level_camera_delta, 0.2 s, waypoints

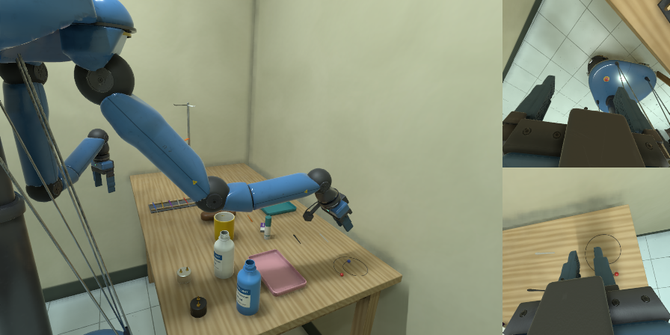R 338 477 841, 55 79 27, 43 0 -90, 25. L -630 518 1162, 0 100 0, 82 0 -57, 94. Base. Camera 631, 1 32 95, 100 -4 0

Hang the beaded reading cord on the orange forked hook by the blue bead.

R500524500500500500500 L500524500
